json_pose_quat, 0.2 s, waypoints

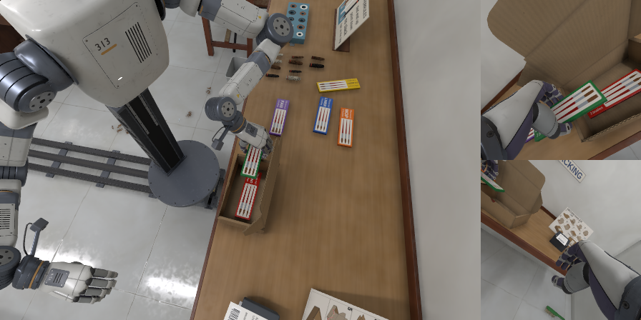R 390 -456 974, 30 16 -94, 84 43 34, 21, tips 15 29 124, 21 64 126, 4 64 126, -13 65 122, -27 67 109. L 468 96 915, 1 1 -100, -93 -38 -1, 50, tips 15 -16 124, 21 -80 125, 4 -80 125, -13 -81 122, -27 -77 109. Base. Camera 682 -225 1676, -28 32 -90, 79 61 -3
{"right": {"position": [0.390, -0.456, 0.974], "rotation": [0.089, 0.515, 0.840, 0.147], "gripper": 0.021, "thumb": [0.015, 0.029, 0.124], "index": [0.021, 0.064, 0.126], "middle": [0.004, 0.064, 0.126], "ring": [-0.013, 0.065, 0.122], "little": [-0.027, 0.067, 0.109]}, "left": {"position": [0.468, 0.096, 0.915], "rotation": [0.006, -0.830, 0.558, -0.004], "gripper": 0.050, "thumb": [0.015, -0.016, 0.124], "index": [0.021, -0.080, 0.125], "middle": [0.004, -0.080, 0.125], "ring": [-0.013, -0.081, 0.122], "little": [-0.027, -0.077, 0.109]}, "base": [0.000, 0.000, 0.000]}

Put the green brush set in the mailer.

{"right": {"position": [0.390, -0.456, 0.973], "rotation": [0.089, 0.515, 0.839, 0.148], "middle": [0.004, 0.065, 0.126], "ring": [-0.012, 0.064, 0.122]}, "left": {"position": [0.519, -0.013, 0.901], "rotation": [0.006, -0.829, 0.559, -0.005], "gripper": 0.036, "thumb": [0.016, -0.030, 0.122], "index": [0.021, -0.072, 0.125], "middle": [0.004, -0.076, 0.124], "ring": [-0.012, -0.078, 0.121]}}
